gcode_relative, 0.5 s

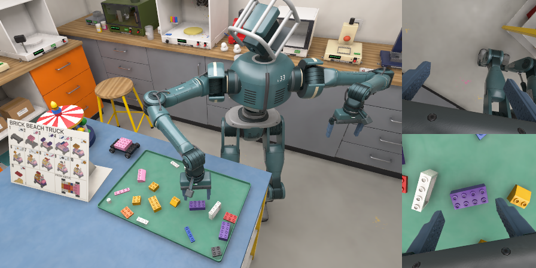R 500 -306 72, 0 -1 -100, 2 -100 1, 77. L 249 328 148, 0 1 -100, 0 -100 -1, 110. Base. Camera 1092 -248 906, -75 -3 -66, 0 100 -5

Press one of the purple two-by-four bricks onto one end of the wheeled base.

T1 G91 G1 X1.7 Y-1.2 Z-37.2
